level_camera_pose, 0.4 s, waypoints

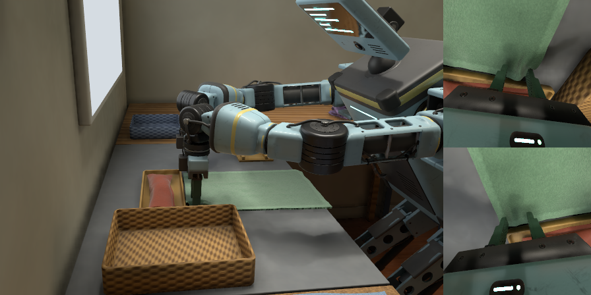R -81 447 1130, -3 100 0, 14 0 -99, 40. L -56 448 957, -2 100 -1, 14 -1 -99, 40. Base. Camera 472, 1 31 95, 100 -2 0
R480612533497600500514500401040 L486612489498600499514499401040 B500500500

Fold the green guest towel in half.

R481603536497600500521500402045 L488603486498600499507499400045
